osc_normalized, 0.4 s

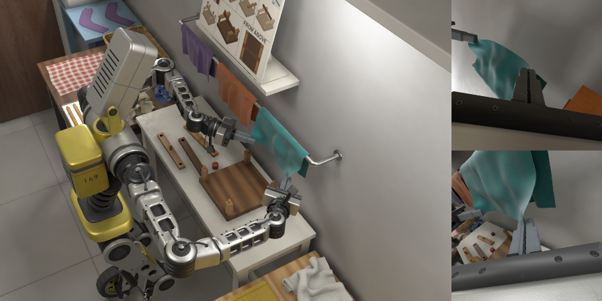R 472 -393 283, 70 70 -15, 68 -72 -14, 2. L 475 -176 280, 69 -71 -15, 69 70 -15, 2. Base. Camera -246 -1232 1485, 36 61 -70, 87 -49 1

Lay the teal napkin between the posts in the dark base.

[-0.202, -0.003, 0.141, 0.000, 0.353, -0.004, 1.00, -0.202, 0.001, 0.161, 0.006, 0.353, 0.003, 1.00, 0.000, 0.000, 0.000]
